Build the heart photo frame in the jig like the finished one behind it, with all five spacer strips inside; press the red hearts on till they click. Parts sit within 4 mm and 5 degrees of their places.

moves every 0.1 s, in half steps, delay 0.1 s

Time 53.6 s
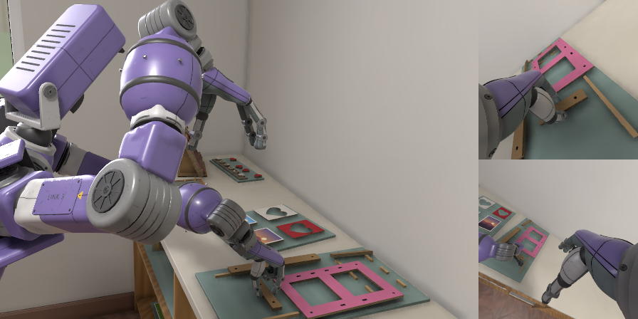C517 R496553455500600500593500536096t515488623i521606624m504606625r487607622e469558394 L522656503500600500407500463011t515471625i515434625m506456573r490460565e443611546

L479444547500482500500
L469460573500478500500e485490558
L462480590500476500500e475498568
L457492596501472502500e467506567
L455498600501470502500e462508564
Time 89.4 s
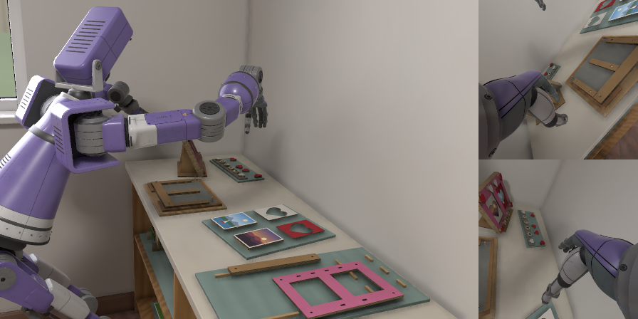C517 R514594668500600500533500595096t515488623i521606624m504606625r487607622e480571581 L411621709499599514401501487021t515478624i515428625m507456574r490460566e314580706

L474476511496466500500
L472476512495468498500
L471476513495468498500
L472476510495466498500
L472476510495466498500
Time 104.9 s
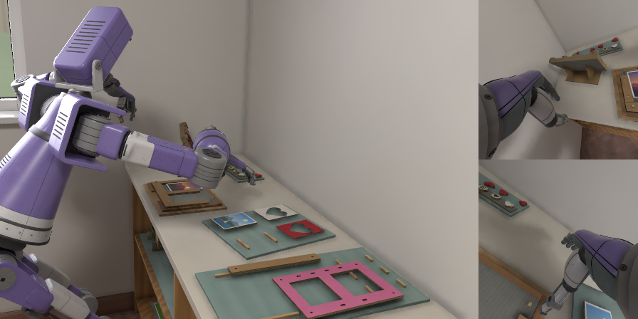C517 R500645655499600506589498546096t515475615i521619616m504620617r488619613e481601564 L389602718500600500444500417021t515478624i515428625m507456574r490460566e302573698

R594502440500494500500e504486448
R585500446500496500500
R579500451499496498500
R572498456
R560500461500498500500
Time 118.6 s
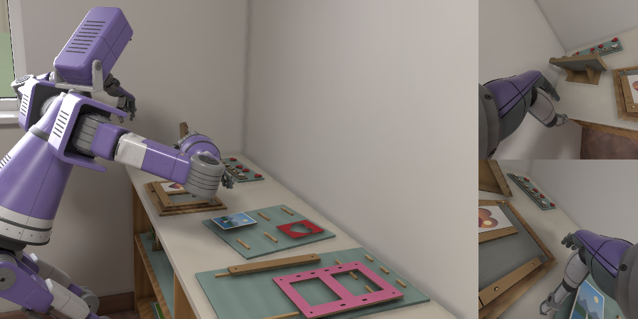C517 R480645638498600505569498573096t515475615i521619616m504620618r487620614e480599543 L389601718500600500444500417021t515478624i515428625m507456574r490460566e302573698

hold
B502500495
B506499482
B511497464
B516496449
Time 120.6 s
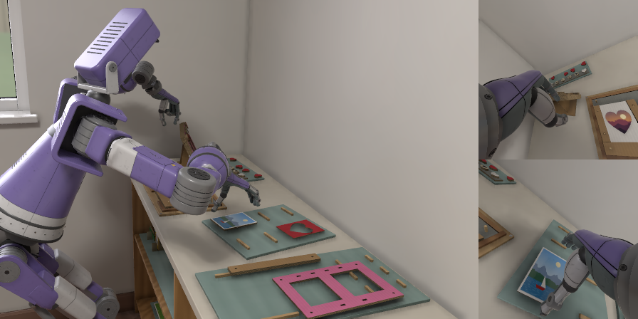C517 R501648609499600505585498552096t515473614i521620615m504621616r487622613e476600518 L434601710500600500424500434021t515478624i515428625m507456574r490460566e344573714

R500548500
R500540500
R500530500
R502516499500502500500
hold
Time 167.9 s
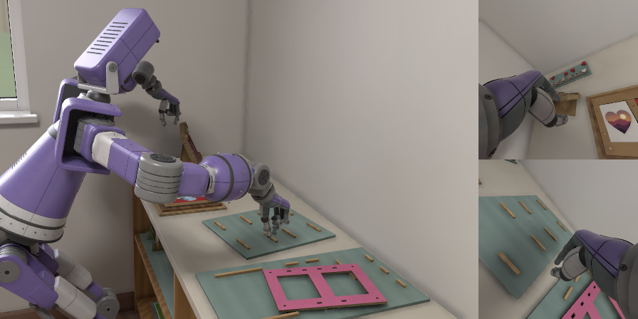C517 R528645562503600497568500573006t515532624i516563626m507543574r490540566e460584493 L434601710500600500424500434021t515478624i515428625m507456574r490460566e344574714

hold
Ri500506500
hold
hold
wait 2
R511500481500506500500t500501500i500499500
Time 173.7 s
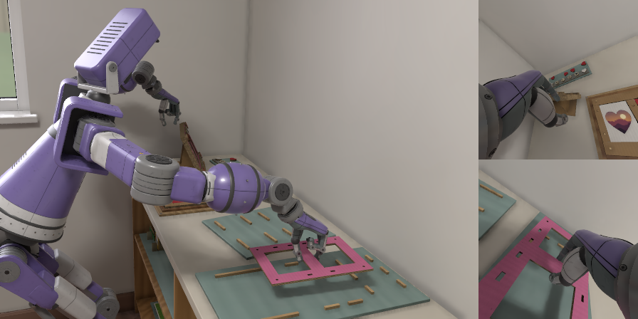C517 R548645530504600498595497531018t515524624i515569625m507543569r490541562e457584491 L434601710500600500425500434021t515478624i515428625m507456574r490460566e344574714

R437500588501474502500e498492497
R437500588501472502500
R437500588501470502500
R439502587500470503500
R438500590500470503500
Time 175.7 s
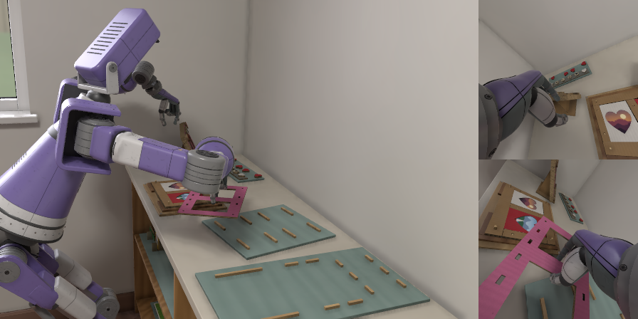C517 R482645626501600501513499599018t514523624i515569625m507543568r490541561e482590527 L434601710500600500425500434021t515478624i515428625m507456574r490460566e345574714

R439500587500472500500
R437498588500472500500e510500599
R439500587500474500500e503498600
R442500584500474500500e494504599
R445500579501476502500e490502590
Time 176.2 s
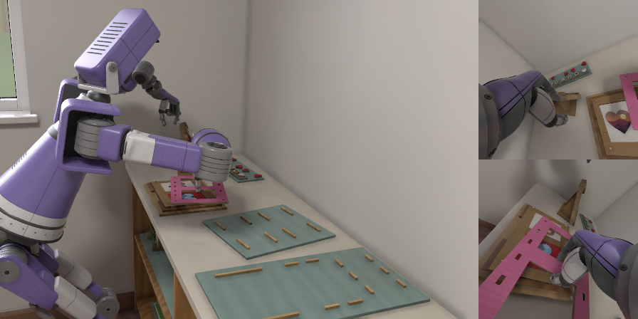C517 R466645650501600500486500599018t514523624i515569625m507543568r490541561e486592554 L434601710500600500425500434021t515478624i515428625m507456574r490460566e345574714

R447500575501478502500t502504500i501496500e484504586
R454504564500482500500
R463512553500486500500
R478522533502490499500
R492528512502492499500
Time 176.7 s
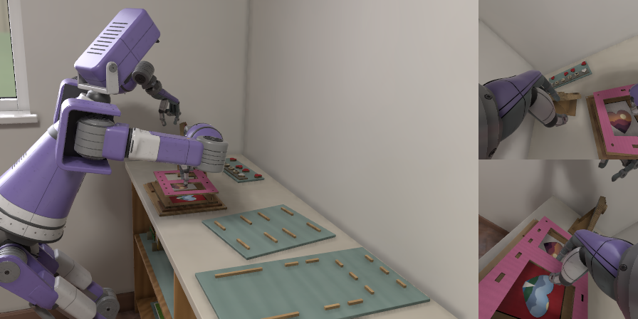C517 R453647669500600500467501594018t515523625i515569626m507543568r490541561e481594576 L434601710500600500425500434021t515478624i515428625m507456574r490460566e345574714

R497520502
R500510500
hold
hold
hold
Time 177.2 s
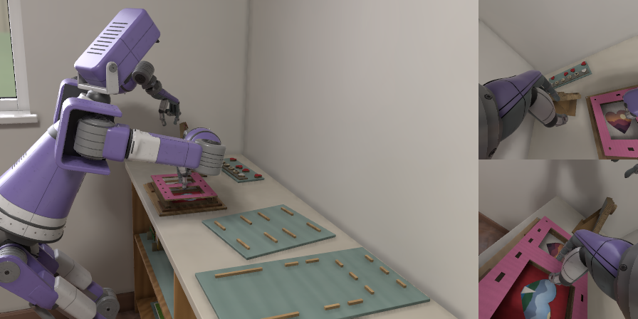C517 R451651671501600500464500593018t515523625i516569626m507543568r490541561e480597577 L434601710500600500424500434021t515478624i515428625m507456574r490460566e345574714

hold
hold
hold
R500502500500500497500
R500506500
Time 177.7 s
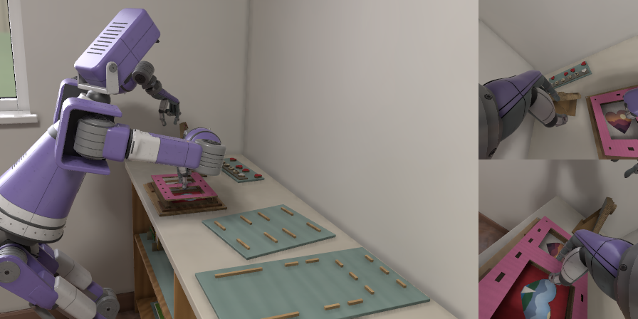C517 R451651671501600500464500593018t515523625i516569626m507543568r490541561e480597577 L434601710500600500424500434021t515478624i515428625m507456574r490460566e344574714

R498510501
R500512500
R500512500
R500512500
R500510500
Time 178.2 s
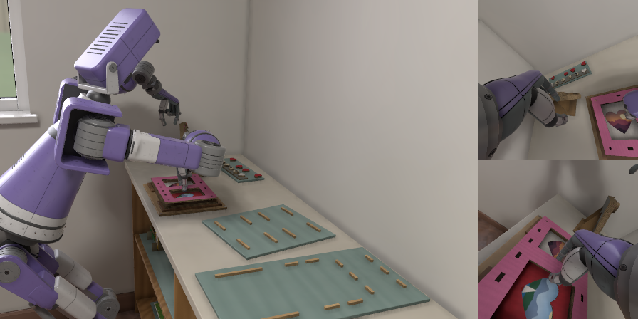C517 R451654671502600500464500593018t515523625i516569626m507543568r490541561e480598577 L434601710500600500424500434021t515478624i515428625m507456574r490460566e344574714

R500506500
hold
Rt499505499
hold
hold
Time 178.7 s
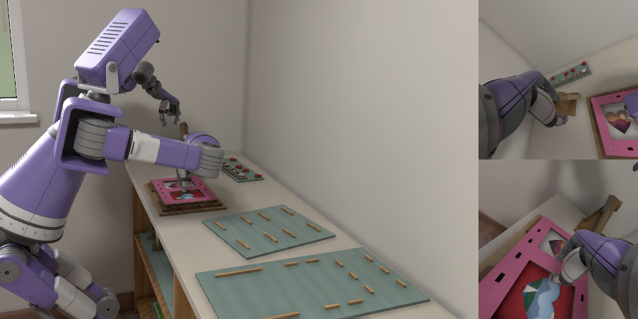C517 R451655671502600500464500593018t515523625i516569626m507543568r490541561e480599578 L434601710500600500424500434021t515478624i515428625m507456574r490460566e344574714

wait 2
Rt500502500i500498500
Rt501500500i500499500
Rt500499500i500501500
Rt500499500i500502500
Rt499498500i500503500
Rt500497500i500504500
Rt500495500i500507500m500500502r500500502
Ri500505500m500500504r500499504
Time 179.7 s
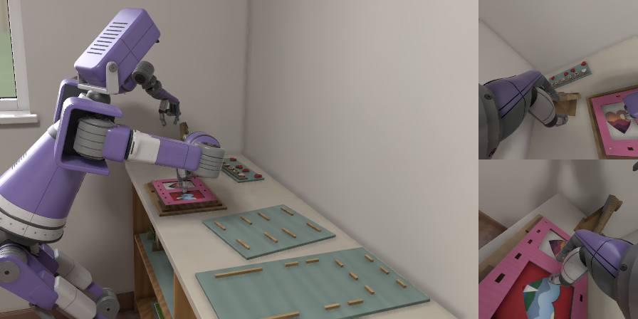C517 R451655671502600500464500593022t515521625i515572626m507543568r490541561e480599577 L434601710500600500424500434021t515478624i515428625m507456574r490460566e344574714

Ri500502500m500500505r500499504
hold
Rr500500502
Rm499500501r500500501
hold
Rt500501500m500500501
hold
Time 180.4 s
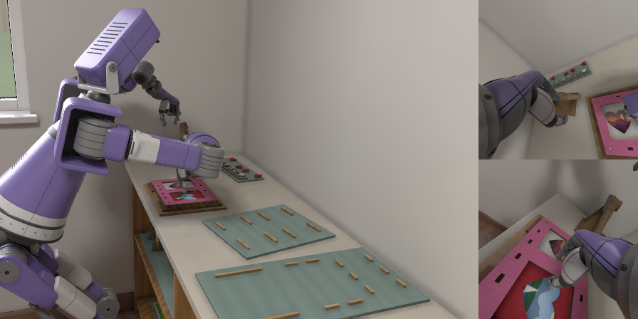C517 R451655671502600500464500593028t515517625i515576626m506543574r490540566e480599578 L434601710500600500424500434021t515478624i515428625m507456574r490460566e344574714

R500490500 L510506503500498500500t500502500i500498500
R502468499500504500500 L531518506500494500500
R510452487500512500500e513466484 L551530513500492500500
R525444465500520500500 L568540518500488500500
R541448442500528500500 L580548521500484500500
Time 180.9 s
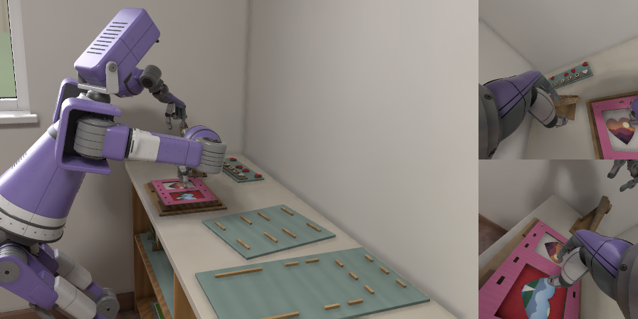C517 R453647669502600500470500595027t515517625i515576626m506543574r490540566e481595576 L442606712500600500428500431023t515480624i515427625m507456574r490460566e351576716

R554460427500534500500 L587552520500480500500
R558466418498536501500 L591554522502478499500
R559468417498536501500e512478409 L594556522503478500500
R556472423500536500500e506476414 L591554522503478500500
R556472423500538500500 L593556524502478499500
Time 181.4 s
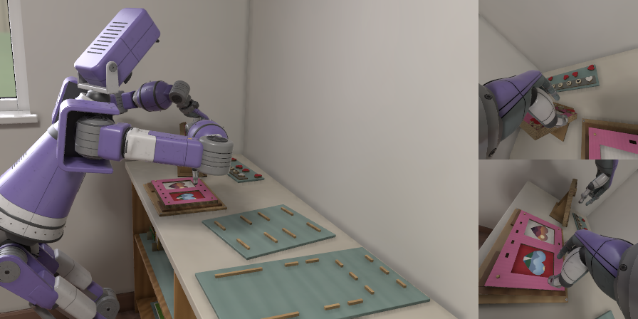C517 R467637648502600500502500600027t515518625i515576626m506543574r490540566e486588554 L466621718499600500442499419023t515480624i515426625m507456574r490460566e377586719

R553472425498536501500 L590554523502478499500e591526479
R554472424498536501500 L593556524502478499500
R553474425498536501500 L593552524502480499500
R549474426498536501500 L583548521502482499500
R544474424500538500500e479480432 L576544519502484499500
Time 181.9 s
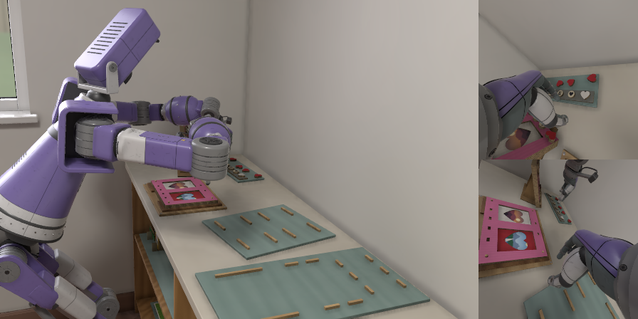C517 R482629627501600500536500593027t515518625i515576626m506543574r490540566e484584532 L490635723499600499459499409023t515480624i515426625m507456574r490460566e403595712

R540472422500538500500e475478430 L568538518502486499500
R535472421498536501500e473482437 L554530516503490498500
R531472420498536501500e469484435 L540522512503492498500
R525474419500536500500 L526516507
R521472417499536498500 L517506505500498497500
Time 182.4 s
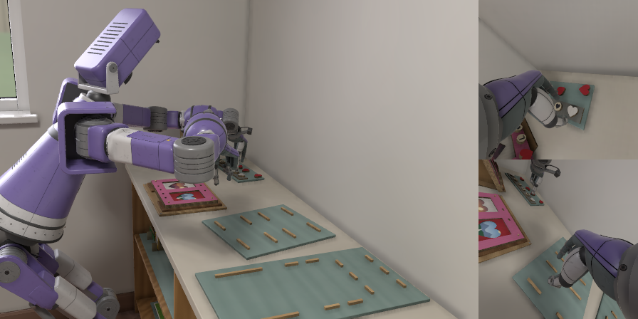C517 R491622605500600500566500575027t515518625i515576626m506543574r490540566e477579513 L505644727499600500469500405023t515480624i515426625m507456574r490460566e421597701

R519472414497536500500
R513472413498536501500
R512470409500538500500
R511472407500538500500 L500500500
R512470406500536500500
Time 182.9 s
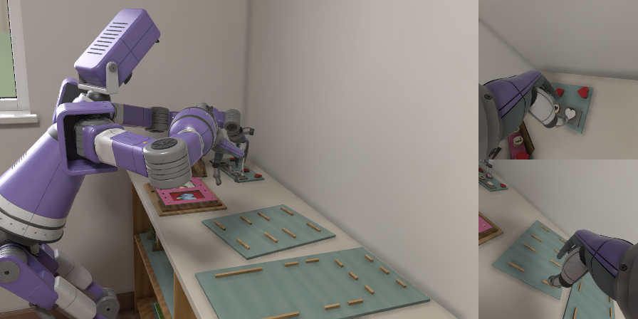C517 R495614581500600500588500547027t515518625i515576626m506543574r490540566e464577496 L507645727500600500470500405023t515480624i515426625m507456574r490460566e423597700

R513468403498536501500
R511468402498536501500
R510472410500532500500
R510474419500528500500
R510476426498524501500
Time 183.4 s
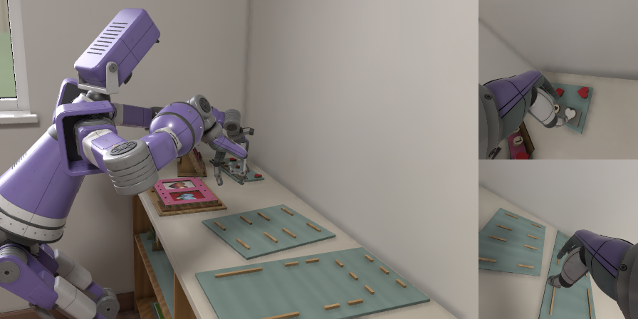C517 R498606555500600500599500516027t515518625i515576626m506543574r490540566e447576483 L507645727500600500469500405023t515480624i515426625m507456574r490460566e423598700

R507482441498518501500
R507486454500514500500
R505490468499510498500
R502496486
hold
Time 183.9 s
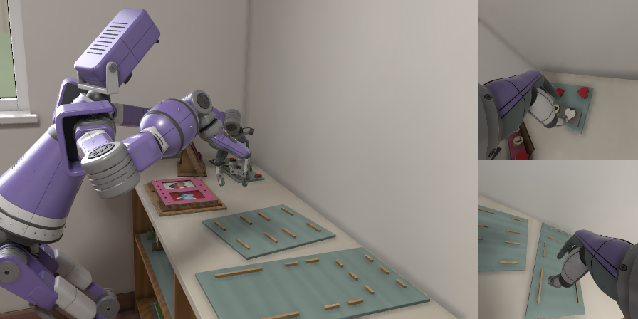C517 R500601542500600500600500502027t515518625i515576626m506543574r490540566e438576479 L507645727500600500469500405023t515480624i515426625m507456574r490460566e423598700

hold
L500520500500498500500
L500540500500496500500
L500548503500496500500
L500544503500496500500
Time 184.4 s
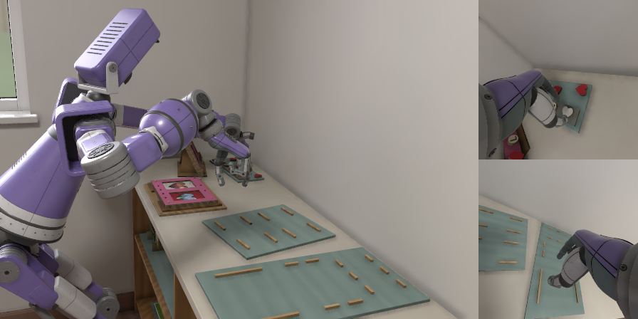C517 R500602542500600500600500503027t515518625i515576626m506543574r490540566e438576479 L507650727500600500471500404023t515480624i515426625m507456574r490460566e423599699

L498538501
L499528498
L500514500
hold
hold
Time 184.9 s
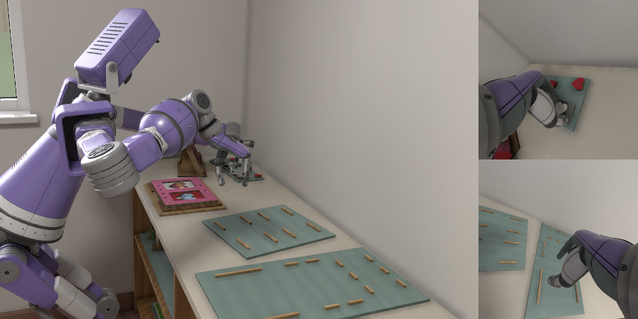C517 R500601542500600500600500503027t515518625i515576626m506543574r490540566e438576479 L507657728500600500472500404024t515480624i515426625m507456574r490460566e424603697

Lt500498500i500502500
Lt500495500i500504500
Li500504500
Li500504500
Lt500496500i500504500
Lt500496500i500505500
Lt500496500i500505500
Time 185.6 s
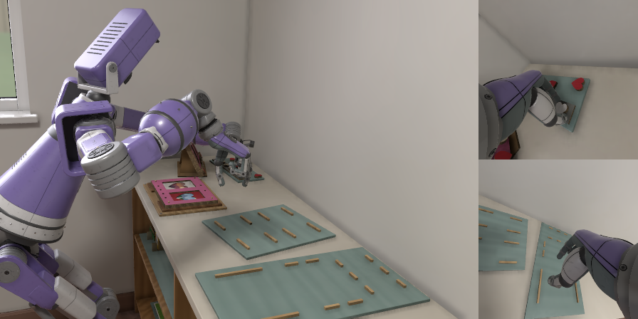C517 R500602542500600500600500503027t515518625i515576626m506543574r490540566e438576479 L507657728500600500472500404018t515476624i515430625m507456574r490460566e424603696

Lt500496500i500506500
Lt500501500i500507500
Lt500501500i500508499
hold
Lt501495499m500500499r500500499
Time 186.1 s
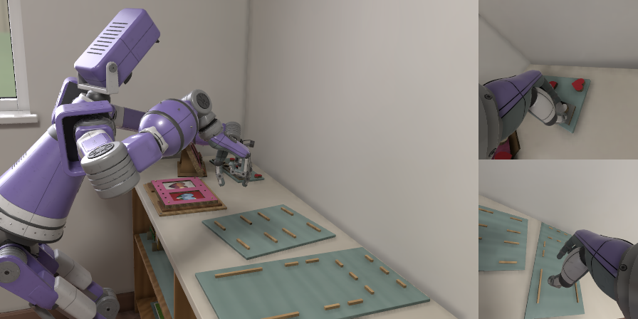C517 R500602542500600500600500503027t515518625i515576626m506543574r490540566e438576479 L507657728501600500472501404015t515475625i515434626m507456574r490460566e424603697

Lm500500498r500499498
hold
Lt500496500m500500498r500500498
hold
Lr500500499
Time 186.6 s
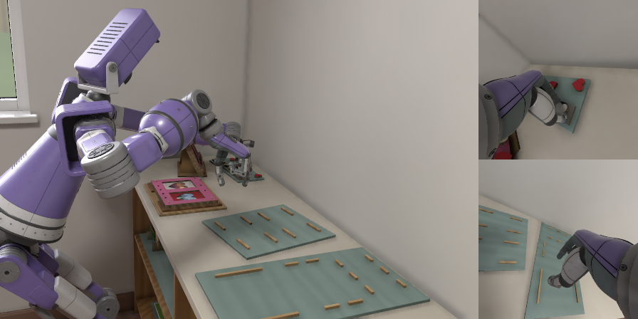C517 R500602542500600500600500503027t515518625i515576626m506543574r490540566e438576479 L507657728501600500472501404014t515474624i515434626m507456572r490459564e424603697

L499502498
L499484498e501486504
L496464495e497478512
L482448481
L466448463500502500500
